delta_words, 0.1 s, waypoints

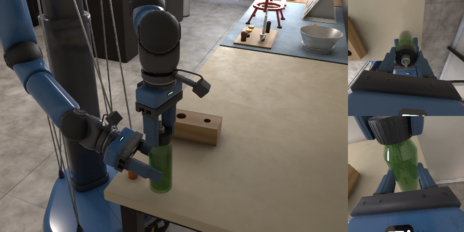R -21 505 579, 91 28 -32, -33 0 -94, 53. L -23 414 579, 0 100 1, -57 1 -82, 47. Base. Camera 1427, 1 54 84, 100 -2 0

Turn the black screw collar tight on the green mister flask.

R right 1 away 1 ccw 1 close 10 L down 1 cw 1 close 6 B500500500
